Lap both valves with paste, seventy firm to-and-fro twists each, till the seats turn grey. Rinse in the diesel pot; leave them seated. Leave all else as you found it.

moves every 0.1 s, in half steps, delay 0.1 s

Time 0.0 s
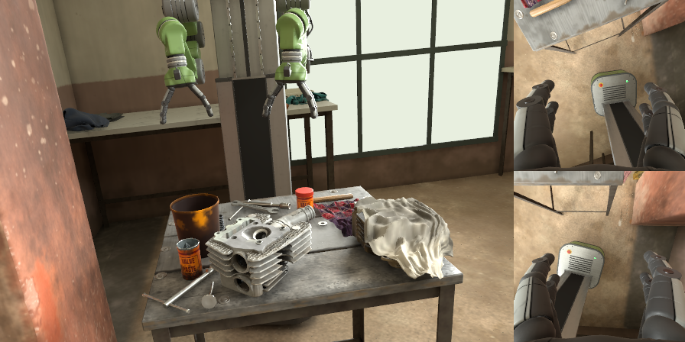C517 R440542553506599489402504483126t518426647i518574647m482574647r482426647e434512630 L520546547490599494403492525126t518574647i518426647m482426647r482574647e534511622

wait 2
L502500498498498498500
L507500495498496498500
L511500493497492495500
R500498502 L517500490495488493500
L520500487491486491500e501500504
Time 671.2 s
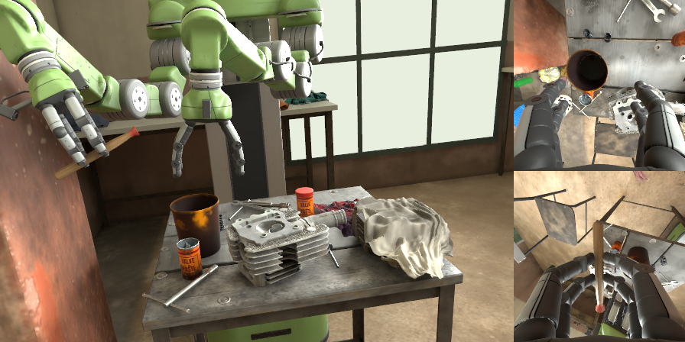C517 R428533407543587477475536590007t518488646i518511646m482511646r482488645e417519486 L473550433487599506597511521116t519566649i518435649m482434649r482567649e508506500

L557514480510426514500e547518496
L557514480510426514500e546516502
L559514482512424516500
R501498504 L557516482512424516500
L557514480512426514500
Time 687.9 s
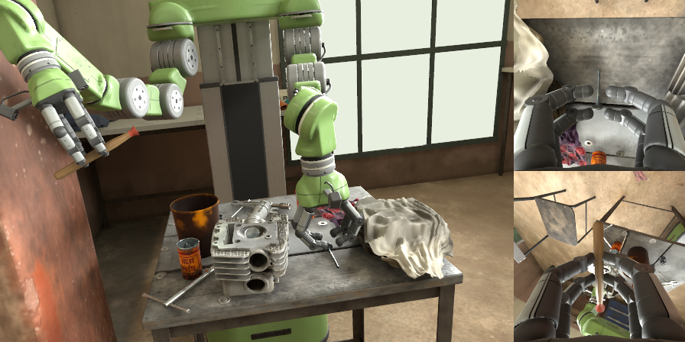C517 R428533407543587477475536590007t518488646i518511646m482511646r482488645e417518486 L527590419509600502401510489015t518516630i518484630m482484630r482515631e528520495

L505536505
L504524503
L503514505
L503506505
hold
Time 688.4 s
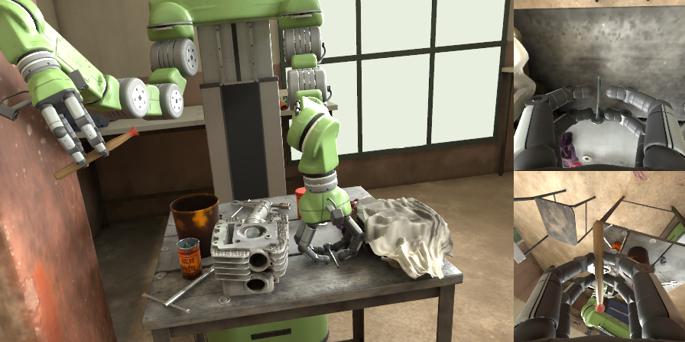C517 R428533407543587477475536590007t518488646i518511646m482511646r482488645e417518486 L528598419509600501401509489015t518516630i518484630m482484630r482515631e528524496

hold
hold
L500500502
L500502502e500508500
L501502504
hold
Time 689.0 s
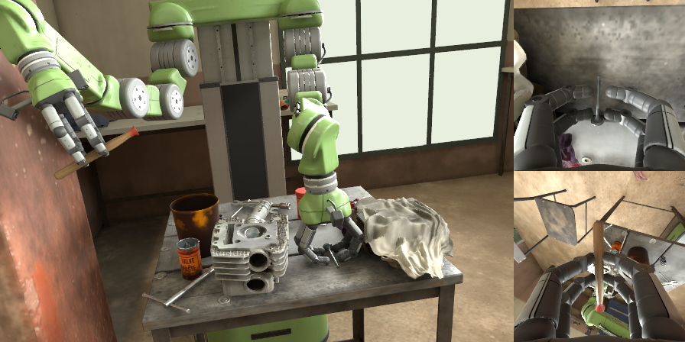C517 R428533408543587477475536590007t518488646i518511646m482511646r482488645e417518486 L527599419509600501401509489015t518515630i518484630m482484630r482515630e528525496

hold
Lr500501501
Lt500497501i500503500m500502500r500498501
Lt500495500i500505500m500505500r500496500
hold
L503502505t500496500i500505500m500505500r500495500
Li500505500m500505500
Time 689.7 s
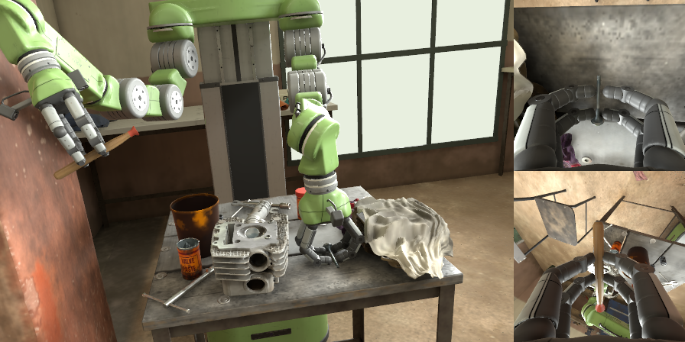C517 R427533407543587477475536590007t518488646i518511646m482511646r482488645e417519486 L527599419509600501401509489007t518511630i518488630m482488630r482512630e528526496

Lt500497501i500505500m500505500r500496501
Lt500497501i500505500m500505500r500496501
Lt500501500i500501499m500501499r500499500
Lt500499498i500504497m500504497r500497497
Lt500498497i500505496m500505496r500496496
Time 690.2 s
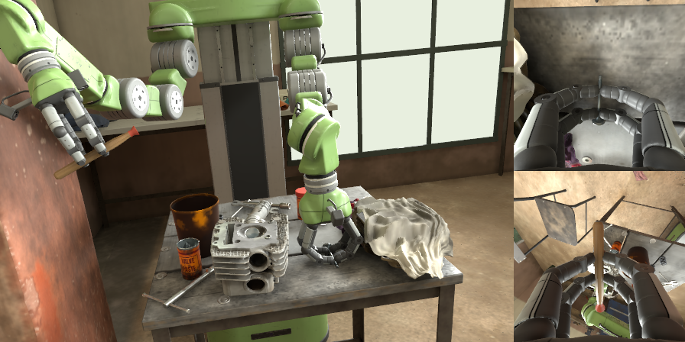C517 R428533408543587477475536590007t518488646i518511646m482511646r482488645e417518486 L528598419509600501401509489000t518508631i518492631m482492631r482508631e528526496

Lr500496497
Lt500498499i500504498m500504498r500496498
hold
hold
L501498504
L501492504
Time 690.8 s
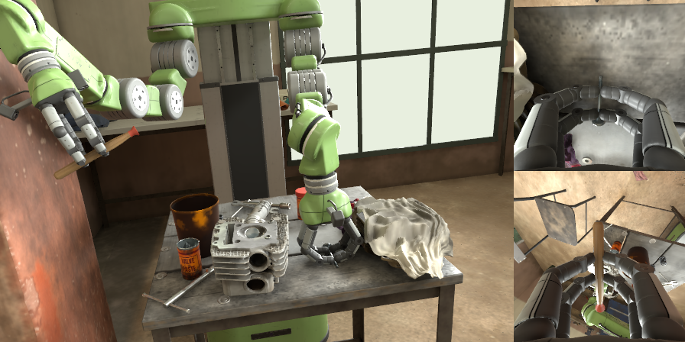C517 R428533407543587477475536590007t518488646i518511646m482511646r482488645e417518486 L528599419509600501401509489000t518508629i518493630m482492630r482508629e528526496

L499484504
L500480502
L500478502
L501486504
hold
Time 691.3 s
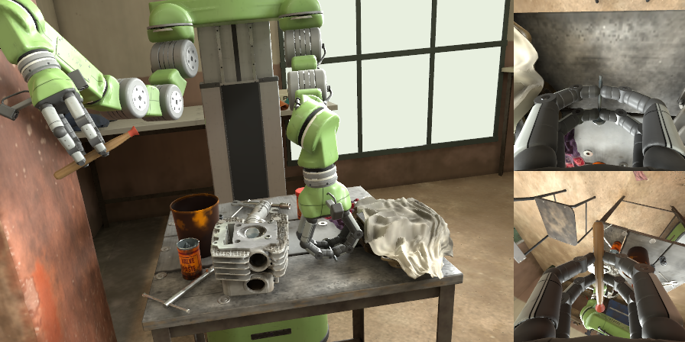C517 R428533407543587477475536590007t518488646i518511646m482511646r482488645e417518486 L527595419509600501401510489000t518509630i518493630m482493630r482508630e528524496

hold
hold
R528504520511512493500 L497478504
R558512536524526485500e528492532 L495458503e498510502
R580518549533538480500e536490543 L494444503e496512497
R593520557537544477500 L494436503
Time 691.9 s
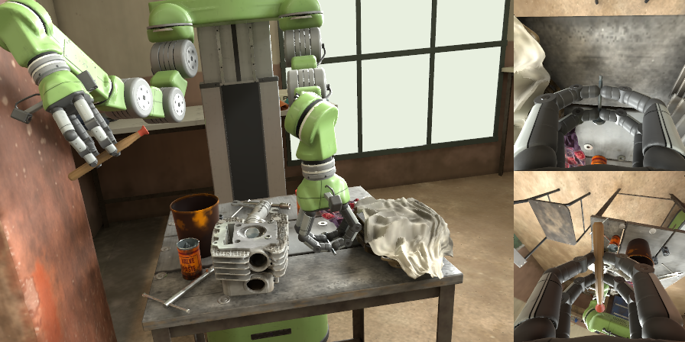C517 R433535411546587480486529595007t518488646i518511646m482511646r482488645e420518489 L527591419509600501401509489000t518509630i518493630m482493630r482508630e528525496

R599524560542546473500t501526485 L490430503497500504500
R597526560542546473500 L486430502495502507500
R597526560542548473500 L476426499492508517500
R598526562544548474500 L466422499486512526500
R598524562544546472500e529542552 L458418498481514534500
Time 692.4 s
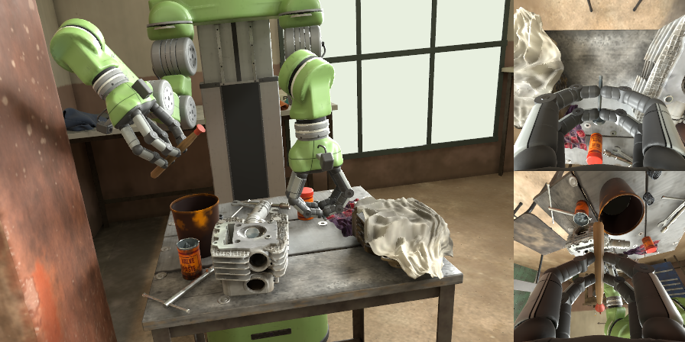C517 R459541427558580488531491594007t519488646i518511646m482511646r482488645e430523504 L522572419503600496400503491000t518509630i518493630m482493630r482508630e528519498

R599524560542546471500 L454414498476516539500
R599526560542546473500 L450412495476518541500
R597524560542546473500 L450412495476518541500
R591524557540544473500 L456426496479516535500
R584522552536540475500 L466442497484512530500
